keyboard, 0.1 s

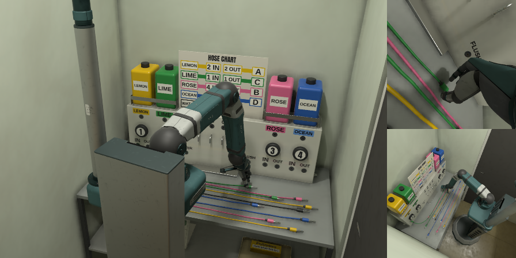R 272 1039 1493, 30 95 -7, 23 0 97, 20, tips 15 22 124, 15 72 125, 7 43 74. Base. Camera 1072, 0 45 89, 100 -1 0

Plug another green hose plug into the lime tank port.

> f5 w1 x5 thumb 0 2 0 index 0 -2 0
